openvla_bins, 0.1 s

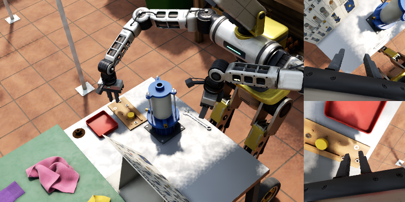R -183 -7 1938, 10 69 72, -95 -14 27, 22. L 191 32 1483, -15 64 75, 26 -71 65, 50. Base. Camera 1438, -10 -69 -71

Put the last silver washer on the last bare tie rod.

127 131 132 129 131 131 51 128 128 128 128 128 128 115 128 128 128
